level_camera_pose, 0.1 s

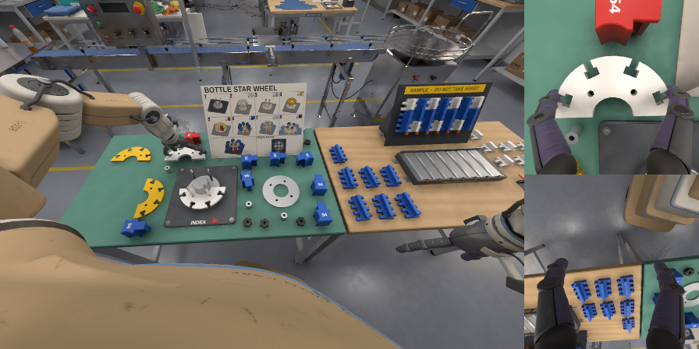R 413 449 89, 0 100 0, -99 0 12, 126, tips 0 -74 146, 0 74 147. L -345 588 534, -3 95 32, 100 0 9, 126, tips 0 86 139, 0 -83 140. Base. Head 17 54. Camera 621, 0 82 58, 100 0 0
R603612272500600500401500512126t500500500i500500500 L414647383497595532600500509126t500500500i500500500 B500500500 E500500

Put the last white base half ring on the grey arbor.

L414642383497595532600500509126t500492504i500513505
